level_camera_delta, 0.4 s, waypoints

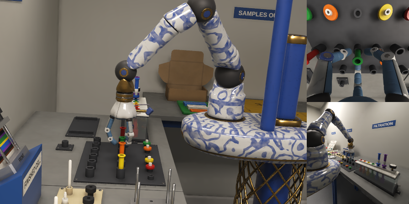R -76 454 1412, 1 100 1, -45 1 -89, 36, tips 0 -26 146, 22 13 146, -22 13 146. Base. Camera 512, 2 21 98, 100 -7 0

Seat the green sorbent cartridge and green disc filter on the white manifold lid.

R500503500500500500500i500500500m500500500 B500500500
